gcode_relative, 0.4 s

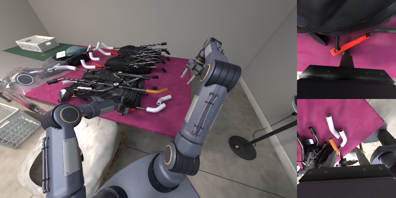R 403 -529 1096, 11 39 -91, -99 9 -8, 60. L 565 -106 783, 24 -24 -94, -70 -71 0, 0. Camera 43 -40 1506, 59 -32 -74, -48 -88 0

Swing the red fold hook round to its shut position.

T1 G91 G1 X-0.1 Y-0.1 Z0.0
T2 G91 G1 X-10.0 Y7.2 Z36.2 A0.0 B0.0 C0.0 S15.0
